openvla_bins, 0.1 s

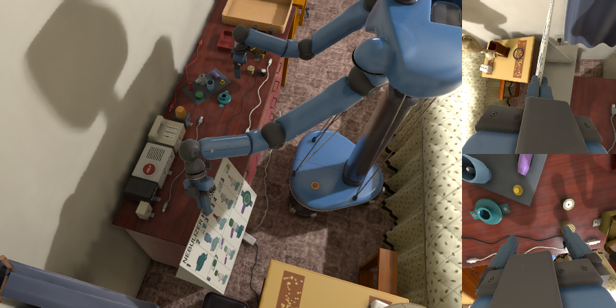R 49 -428 1812, 3 49 87, 30 -84 46, 94. L -85 195 1235, 20 92 33, -83 -1 55, 7. Base. Camera 1470, -3 -49 -87

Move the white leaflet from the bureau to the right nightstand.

128 128 128 128 128 128 255 142 143 123 128 129 129 1 128 128 128
